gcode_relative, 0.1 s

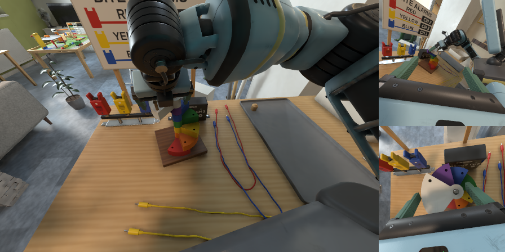R 531 -32 204, 53 0 -85, -3 -100 -1, 110. L 318 323 328, 46 -88 -7, -85 -46 23, 110. Base. Head -15 46. Camera 219 -21 421, 67 -18 -72, -26 -97 0

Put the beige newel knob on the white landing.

T1 G91 G1 X-5.6 Y-1.5 Z7.0 A0.0 B0.0 C0.0 S103.9
